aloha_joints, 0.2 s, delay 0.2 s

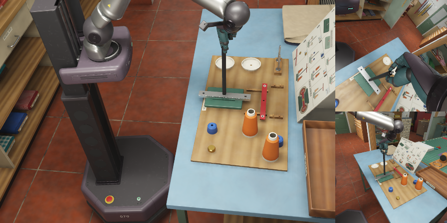R joints 7 40 -25 73 43 97 -136, 530 -93 277, 0 0 -100, -20 98 -1, 7, tips 15 30 125, 16 60 125, 7 44 75, -10 40 66, -22 39 59. Torso joints 775. Base. Camera 465 -1248 1186, -10 68 -73, 99 3 -11
[0.114, 0.695, -0.438, 1.266, 0.747, 1.698, -2.379, 0.07, 0.015, 0.030, 0.125, 0.016, 0.060, 0.125, 0.007, 0.044, 0.075, -0.010, 0.040, 0.066, -0.022, 0.039, 0.059, 0.775, 0.000, 0.000, 0.000]

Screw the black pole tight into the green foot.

[0.007, 0.499, -0.580, 1.610, 0.980, 1.244, -1.899, 0.00, 0.016, 0.038, 0.122, 0.017, 0.051, 0.123, 0.007, 0.044, 0.073, -0.010, 0.040, 0.065, -0.021, 0.039, 0.058, 0.775, 0.000, 0.000, 0.000]
